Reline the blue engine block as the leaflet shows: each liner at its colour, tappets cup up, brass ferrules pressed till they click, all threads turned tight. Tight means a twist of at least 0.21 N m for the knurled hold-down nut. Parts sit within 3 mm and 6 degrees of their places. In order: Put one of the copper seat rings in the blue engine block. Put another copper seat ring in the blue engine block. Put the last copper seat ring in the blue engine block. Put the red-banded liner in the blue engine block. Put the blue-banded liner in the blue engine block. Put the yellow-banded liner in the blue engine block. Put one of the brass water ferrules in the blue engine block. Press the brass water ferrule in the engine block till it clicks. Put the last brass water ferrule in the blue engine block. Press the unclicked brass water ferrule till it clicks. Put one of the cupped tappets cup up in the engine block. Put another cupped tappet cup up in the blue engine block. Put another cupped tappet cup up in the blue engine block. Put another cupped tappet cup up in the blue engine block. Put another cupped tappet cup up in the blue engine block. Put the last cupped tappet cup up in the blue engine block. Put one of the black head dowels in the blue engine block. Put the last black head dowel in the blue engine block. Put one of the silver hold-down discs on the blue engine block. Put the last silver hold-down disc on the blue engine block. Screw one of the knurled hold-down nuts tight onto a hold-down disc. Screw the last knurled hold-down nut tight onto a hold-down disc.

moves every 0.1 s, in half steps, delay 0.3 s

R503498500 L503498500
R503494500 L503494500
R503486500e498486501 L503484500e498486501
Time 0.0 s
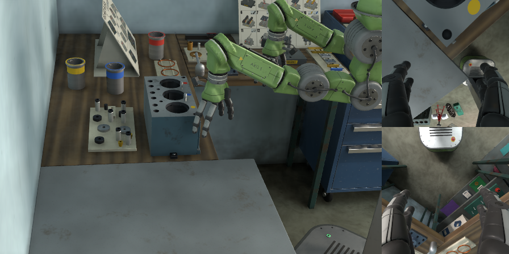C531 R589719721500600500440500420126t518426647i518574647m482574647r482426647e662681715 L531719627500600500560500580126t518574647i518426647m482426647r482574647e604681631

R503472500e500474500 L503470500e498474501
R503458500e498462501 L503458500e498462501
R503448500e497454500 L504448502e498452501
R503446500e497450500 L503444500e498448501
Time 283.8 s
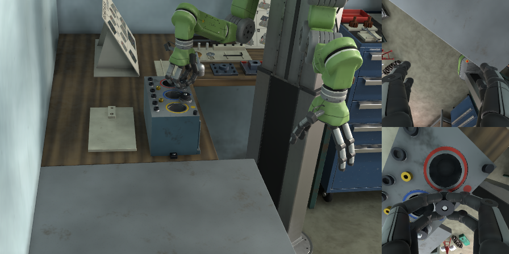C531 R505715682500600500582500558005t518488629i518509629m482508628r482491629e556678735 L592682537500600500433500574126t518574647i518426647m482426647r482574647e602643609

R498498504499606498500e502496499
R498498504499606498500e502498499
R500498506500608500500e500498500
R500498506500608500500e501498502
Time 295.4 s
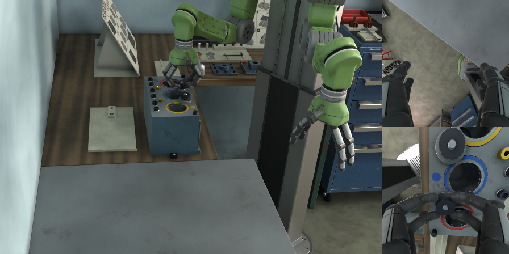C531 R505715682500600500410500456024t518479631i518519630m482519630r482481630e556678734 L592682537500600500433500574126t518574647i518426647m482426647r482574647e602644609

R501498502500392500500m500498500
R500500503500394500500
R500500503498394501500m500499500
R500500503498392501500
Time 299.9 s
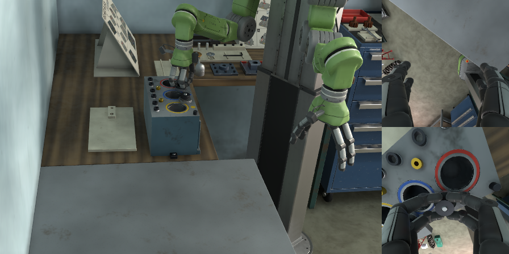C531 R505716682500600500555500584005t518489629i518509629m482509629r482491629e556677735 L592682537500600500433500574126t518574647i518426647m482426647r482574647e602643609

R498498504500608500500e500496500
R498498504500606500500e500496500
R500498506500606500500e500498500
R500498506500606500500
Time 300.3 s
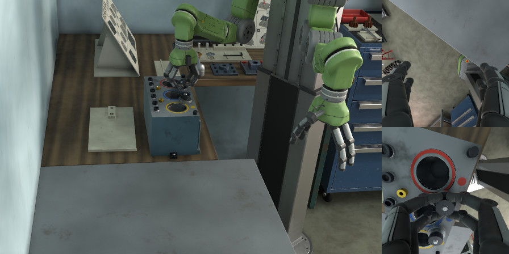C531 R505716682500600500598500521004t518489629i518509630m482509629r482491630e556678735 L592682537500600500433500574126t518574647i518426647m482426647r482574647e602643610

R500498506499608498500e499500498
R500498506499608498500e502496499
R501498504500606500500e500494500
R501498504500606500500
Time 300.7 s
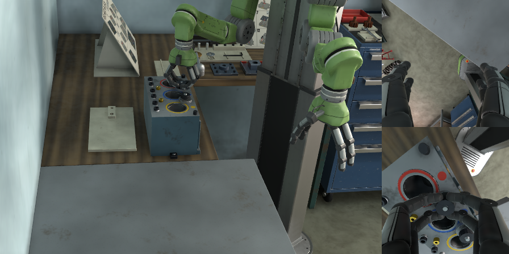C531 R505716682500600500584500446004t518489629i518509630m482509629r482491630e556679734 L592683537500600500433500574126t518574647i518426647m482426647r482574647e602643610

R501498504500608500500
R501498504500608500500
R501498504500606500500
R501498504499606498500
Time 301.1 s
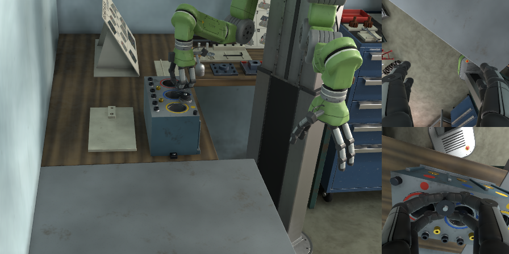C531 R505716682500600500522500402004t518489629i518509630m482509629r482491630e555680734 L592682537500600500433500574126t518574647i518426647m482426647r482574647e602643610

R501498504499608498500
R501498504500608500500
R501498504500606500500
R501498504500606500500
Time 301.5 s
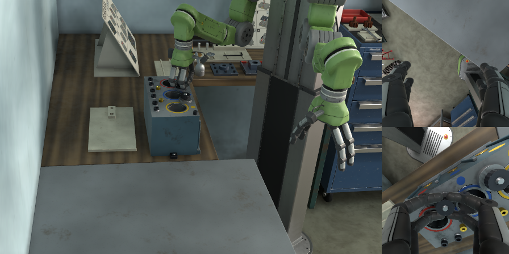C531 R505716682500600500446500416004t518489629i518509630m482509629r482491630e555681734 L592682537500600500433500574126t518574647i518426647m482426647r482574647e602643610

R501498504500606500500
R501498504500606500500
R501498504500600500500
R501498504500564500500
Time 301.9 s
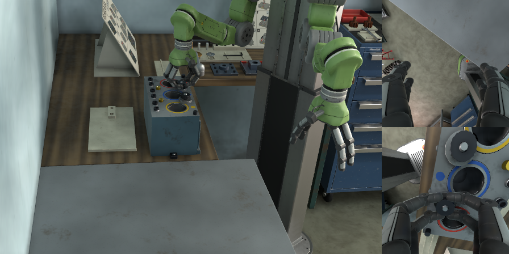C531 R505716682500600500403500477004t518489630i518509630m482509629r482491630e555681734 L592682537500600500433500574126t518574647i518426647m482426647r482574647e602643610

R501498504500524500500
hold
R500498503498500501500
hold
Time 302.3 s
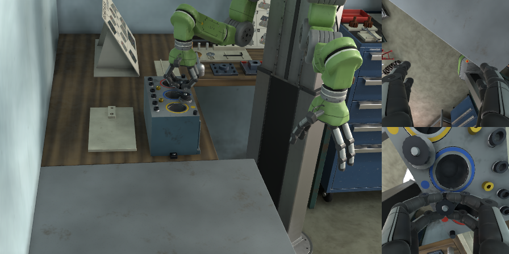C531 R505716682501600500403500525004t518489630i518509630m482509629r482491630e555681734 L592682537500600500433500574126t518574647i518426647m482426647r482574647e602643610

Rt500505497i500490494m500491495r500509495
Rt500504498i500492495m500493497r500507496
hold
R501498504
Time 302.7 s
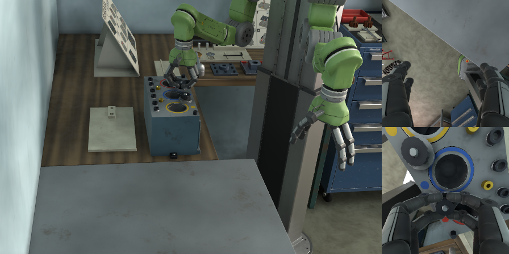C531 R505716682500600500403500525005t518489630i518509630m482509630r482491630e555681734 L592682537500600500433500574126t518574647i518426647m482426647r482574647e602643610

hold
R501498504
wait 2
R501498504500498500500t500502499i500496498m500496498r500504498
Rt500500499i500499500m500499500r500501500
R501498504500496500500t500499500i500501500m500501500r500499500
R501498504500492500500t500499500i500501500m500502500r500499500
R501500504500478500500t500498499i500502499m500502499r500498499
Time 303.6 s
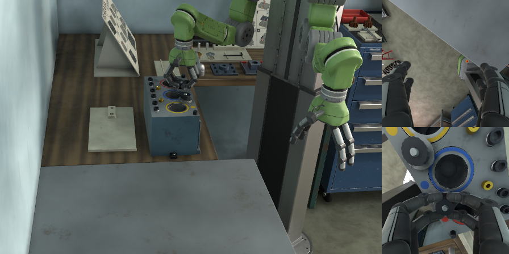C531 R505716682500600500403500524006t518488630i518510630m482509630r482490630e555681734 L592682537500600500433500574126t518574647i518426647m482426647r482574647e602643610

R501500504500458500500t500497499i500502499m500503499r500498499
R501498504499428498500t500493500i500507499m500509500r500493499
R501498504499402498500t500493501i500508500m500510501r500492500
R500500503498388501500i500507500m500507501r500494500
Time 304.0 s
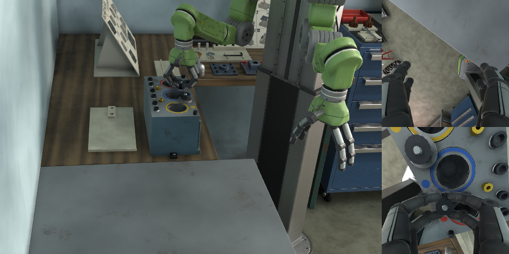C531 R505716682500600500401500513010t518486630i518512630m482511630r482488631e555680734 L592683537500600500433500574126t518574647i518426647m482426647r482574647e602643610

R501500502498386501500t500500501i500503501m500502501r500498501
R501500502500388500500t500502500i500499500m500499500
R501498502500386500500i500498500
R500500503500386500500
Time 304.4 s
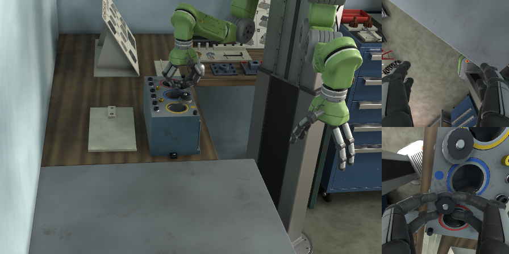C531 R505716683500600500416500445025t518479631i518520630m482520631r482481630e556677735 L592682537500600500433500574126t518574647i518426647m482426647r482574647e602643610

R500500503500388500500
R500500503498388501500
R501498502497386500500
R501498502500386500500e501496502
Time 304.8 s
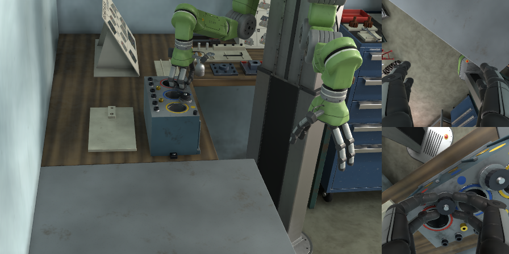C531 R505716682500600500484500401021t518481630i518519630m482519631r482481631e557673735 L592682537500600500433500574126t518574647i518426647m482426647r482574647e602643610

R500498503500386500500e499504498
R500500503500388500500
R500500503500388500500e501498502
R501500502498386501500e500504500
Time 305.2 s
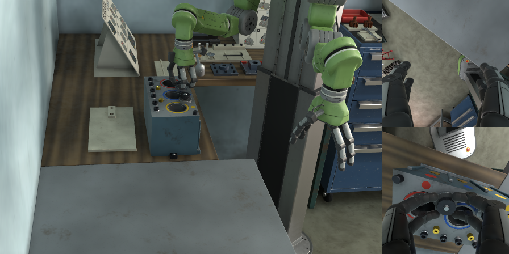C531 R505715682500600500562500422021t518481630i518519630m482519631r482481631e557671736 L592683537500600500433500574126t518574647i518426647m482426647r482574647e602643610

R501498502498386501500e500504500
R503498503500386500500e500500500
R501500504500386500500e500498500
R500500503500386500500e500500500
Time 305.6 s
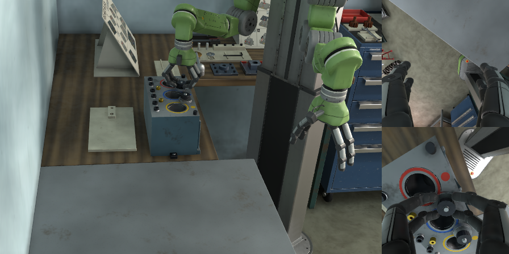C531 R505715682500600500600500493021t518481630i518519630m482519631r482481631e557671736 L592682537500600500433500574126t518574647i518426647m482426647r482574647e602643609

R500500503500388500500e500502500
R501500502498388501500e500502500
R501500502498386501500e501500502
R500500503500386500500e500500500
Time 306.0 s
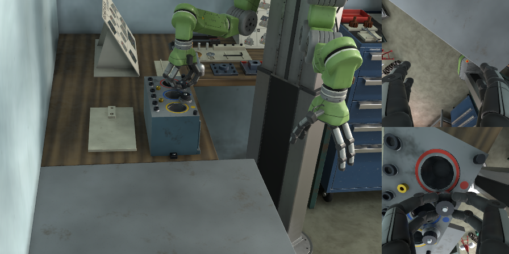C531 R505715682500600500572500569021t518481630i518519630m482519631r482481631e557671736 L592682537500600500433500574126t518574647i518426647m482426647r482574647e602643609

R500498503500386500500e499500498
R500498503500386500500e500500500
R500500503498394501500e500500500
R501500502500432500500
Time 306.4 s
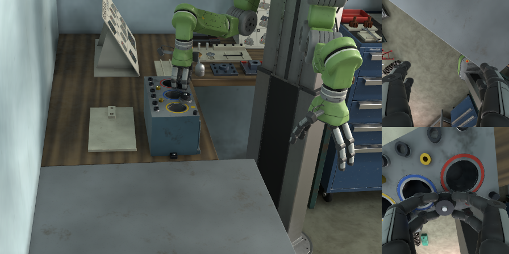C531 R505716682500600500498500600021t518481630i518519630m482519631r482481631e557671736 L592682537500600500433500574126t518574647i518426647m482426647r482574647e602643609

hold
hold
hold
Rt500504500i500495500m500495500r500505500
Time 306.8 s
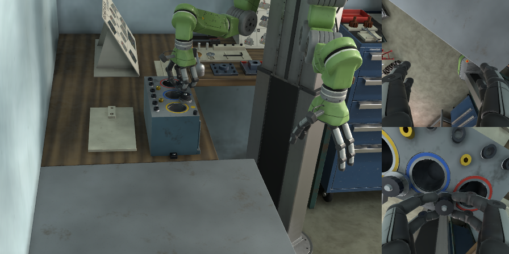C531 R505715682500600500441500581021t518481630i518519630m482519631r482481631e557671736 L592682537500600500433500574126t518574647i518426647m482426647r482574647e602643609

R500500503498502501500
R500500503498504501500t500504500m500495500r500505500
R500500503500510500500t500503500i500495500m500495500r500505500
R501500504499528498500t500498500i500495500m500495500r500501500
R500500503499550498500t500498500i500495500m500495500
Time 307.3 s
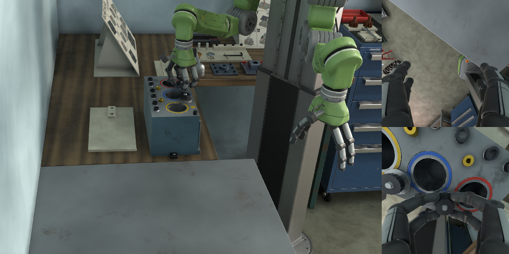C531 R505716682500600500442500581014t518484631i518515630m482515631r482485631e557671736 L592682537500600500433500574126t518574647i518426647m482426647r482574647e602643609

R500500503500580500500t500501499i500499499m500498499r500503498
R500500503500602500500t500506498i500495497m500495496r500508496
R500498503500612500500t500508496i500492494m500491493r500512493
R500498503502614499500t500508496i500490494m500489493r500513493
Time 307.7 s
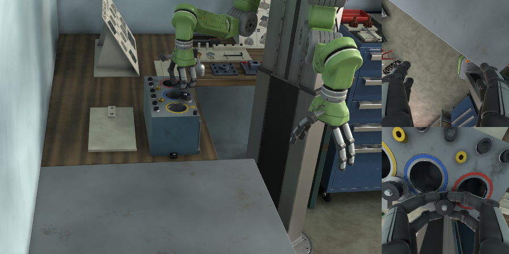C531 R505716682500600500465501594011t518483631i518510631m482511631r482486631e557673736 L592682537500600500433500574126t518574647i518426647m482426647r482574647e602643609

R498498501502614499500t500508496i500490494m500489494r500513493
R498498501500614500500e496508495
R498496504500614500500i500490495m500490495r500512494
R498496504500614500500e499500498
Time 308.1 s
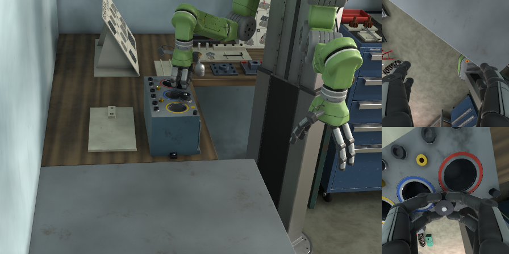C531 R505716682501600500544500590004t518488629i518508629m482508629r482490630e556677735 L592683537500600500433500574126t518574647i518426647m482426647r482574647e602643609

R498498504500614500500e500498500
R498498504500614500500e500496500
R500498506500614500500
R500498506500614500500e500500500
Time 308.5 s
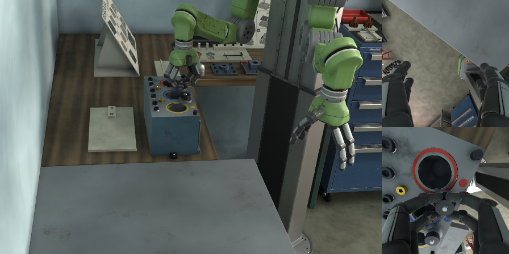C531 R505716682500600500596500527004t518489629i518509629m482509629r482490630e556678735 L592682537500600500433500574126t518574647i518426647m482426647r482574647e602643609

R498498507500614500500e503494500
R500498506500614500500e502496499
R500498506500614500500e500500500
R500498506500614500500e502500499
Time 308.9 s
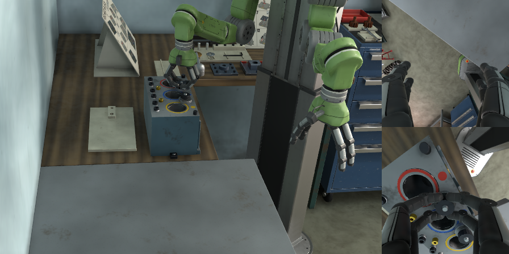C531 R505716682500600500585500447004t518489629i518509630m482509629r482491630e556678735 L592682537500600500433500574126t518574647i518426647m482426647r482574647e602643610

R500498506500614500500e502498499
R500498506500608500500e502500499
R500498506499570498500
hold
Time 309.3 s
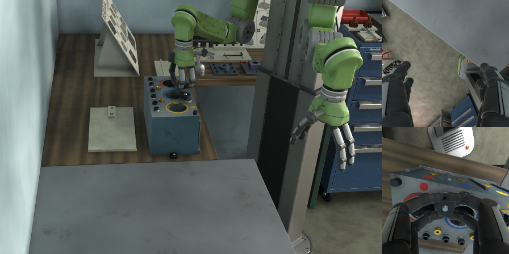C531 R505716682500600500519500402003t518489629i518509630m482509629r482491630e556678734 L592683537500600500433500574126t518574647i518426647m482426647r482574647e602643610

hold
Rt500508496i500489494m500486493r500511493
Ri500490494m500487493
Rt500504498i500495496m500492496r500505496
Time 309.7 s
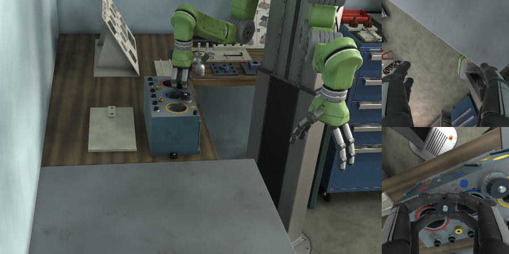C531 R505716682501600500479500402003t518489630i518507629m482510630r482493630e556679734 L592683537500600500433500574126t518574647i518426647m482426647r482574647e602643610

Rt500496501i500506500m500503500r500494500
R500496506t500490502i500513501m500510501r500487501
Rt500490501i500514501m500511501r500486501
Rt500492500i500513501m500510500r500486501
R500498503500500500500t500497499m500505500r500494500
R501486502i500501500m500501500r500499500
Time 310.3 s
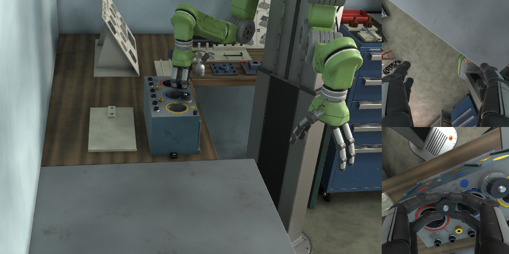C531 R505715682500600500478500402020t518481631i518517630m482517631r482484630e556678734 L592682537500600500433500574126t518574647i518426647m482426647r482574647e602643610

R501470502498498501500t500501500
R500450497495490507500i500498500
R501436489493482511500
R499436474489474515500
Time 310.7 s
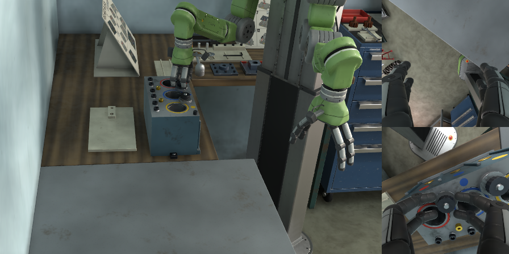C531 R505712682500600499479499402028t518478630i518522631m482522631r482478631e556677734 L592682537500600500433500574126t518574647i518426647m482426647r482574647e602643610

R497442463487470516500
R495446454485470516500
R493448448483470514500
R491450447483470514500
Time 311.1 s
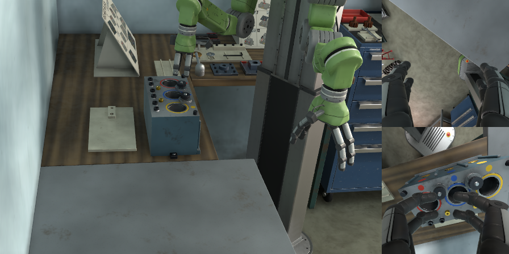C531 R504700677491599492496491400026t518479631i518521630m482521631r482479631e554673735 L592682537500600500433500574126t518574647i518426647m482426647r482574647e602643610

R493452448483468514500
R491452450480468514500e481504474
R491452452481470511500e482500476
R492460462482476507500e489494481 Le500502500
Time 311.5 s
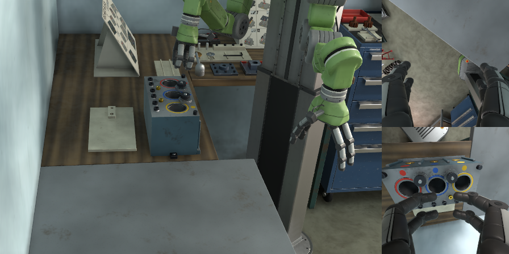C531 R503689665484596477520481404026t518479631i518521630m482521631r482479631e549674730 L592682537500600500433500574126t518574647i518426647m482426647r482574647e602643610

R494470474487484506500
R498482488493492504500
hold
hold
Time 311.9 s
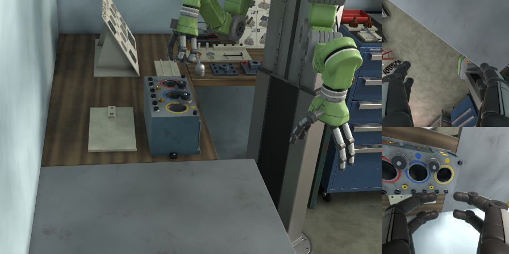C531 R501681656484592464538472412026t518479631i518521630m482521631r482479631e546673726 L592682537500600500433500574126t518574647i518426647m482426647r482574647e602643609

R500500503
hold
hold
hold
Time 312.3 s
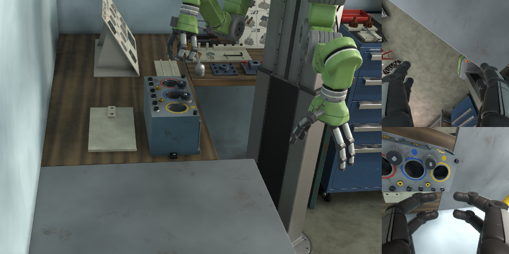C531 R501680655484591462539471413026t518479631i518521630m482521631r482479631e545673726 L592682537500600500433500574126t518574647i518426647m482426647r482574647e602643610

hold
hold
hold
hold
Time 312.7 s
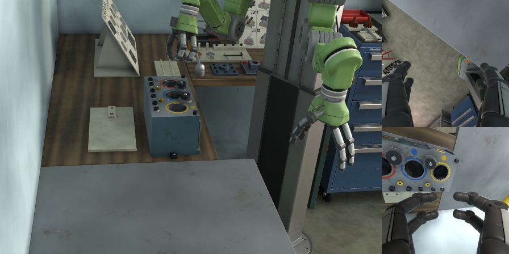C531 R501680655484591462539471413026t518479631i518521630m482521631r482479631e545673726 L592682537500600500433500574126t518574647i518426647m482426647r482574647e602643609

hold
hold
hold
hold
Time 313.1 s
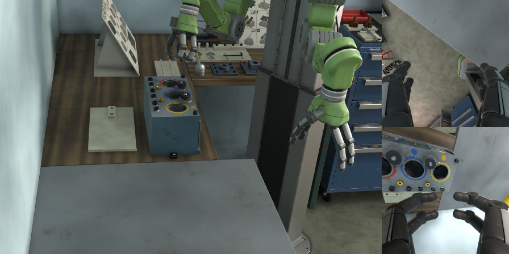C531 R501680655484591462539471413026t518479631i518521630m482521631r482479631e545673726 L592682537500600500433500574126t518574647i518426647m482426647r482574647e602643609

done
